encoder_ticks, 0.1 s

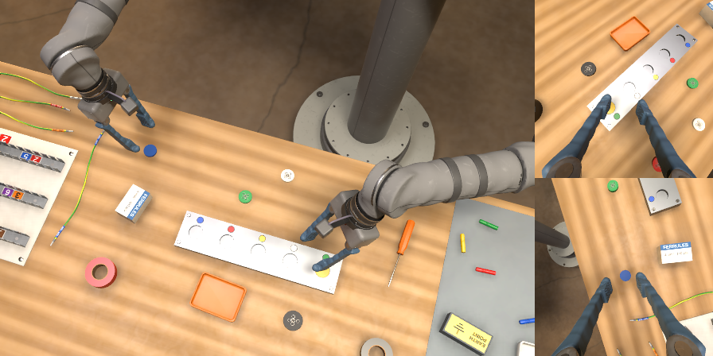R joints 79 34 -85 44 -108 100 -120, 675 -316 82, -4 31 -95, 99 13 0, 48. L joints 57 32 -60 87 -149 82 -15, 679 136 66, 42 -26 -87, -59 -80 -5, 50. Camera 945 208 1147, -29 -21 -93, -55 83 -1
2952,2435,1085,2551,817,3186,677,48,2692,2414,1370,3032,349,2984,1875,50

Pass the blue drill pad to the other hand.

2932,2423,1081,2543,807,3153,693,48,2733,2385,1329,3079,337,3020,1853,50
